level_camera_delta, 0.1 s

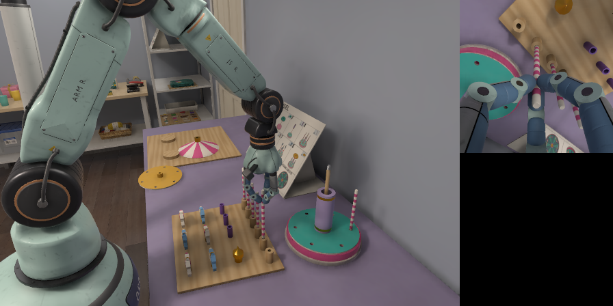R 63 435 648, 0 100 0, -55 0 84, 2, tips 0 -9 146, 8 4 146, -7 4 146. Base. Camera 616, -2 42 91, 100 5 0

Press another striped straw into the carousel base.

R511488506500498500510t500517490i478488483m522488483 B500500500
